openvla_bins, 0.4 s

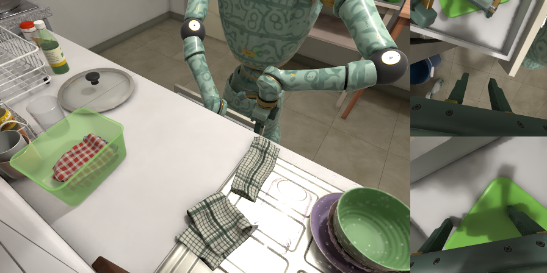R 32 38 1023, -1 67 74, -72 51 -47, 105. L 199 -29 901, -3 67 74, 52 -62 58, 39. Base. Camera 810, 2 -66 -75

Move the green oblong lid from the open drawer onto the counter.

129 133 124 129 156 161 244 128 128 128 128 128 128 90 128 128 128
